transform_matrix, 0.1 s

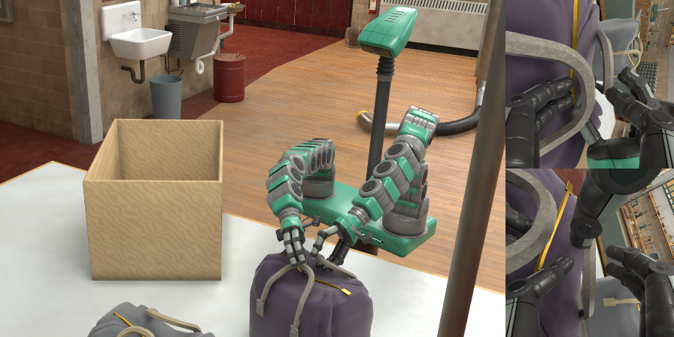R 888 353 289, 58 74 -35, 54 -4 84, 36, tips 0 -27 146, 12 26 147, -12 26 147. L 830 368 289, 86 -13 -49, 47 -18 86, 36, tips 0 27 146, 12 -26 146, -12 -26 147. Camera 1961 1133 1152, -68 -61 -41, -67 74 3
right matrix: -0.605 0.544 0.581 0.888 0.675 -0.037 0.737 0.353 0.423 0.838 -0.345 0.289; gripper: 0.036; thumb: 0.000 -0.027 0.146; index: 0.012 0.026 0.147; middle: -0.012 0.026 0.147
left matrix: 0.204 0.470 0.859 0.830 0.974 -0.183 -0.132 0.368 0.095 0.864 -0.495 0.289; gripper: 0.036; thumb: 0.000 0.027 0.146; index: 0.012 -0.026 0.146; middle: -0.012 -0.026 0.147

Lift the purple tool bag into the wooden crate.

right matrix: -0.606 0.542 0.582 0.891 0.673 -0.042 0.739 0.358 0.425 0.839 -0.339 0.287; gripper: 0.037; index: 0.012 0.027 0.147; middle: -0.012 0.027 0.147
left matrix: 0.203 0.469 0.859 0.830 0.974 -0.183 -0.131 0.368 0.096 0.864 -0.495 0.290; middle: -0.012 -0.027 0.146
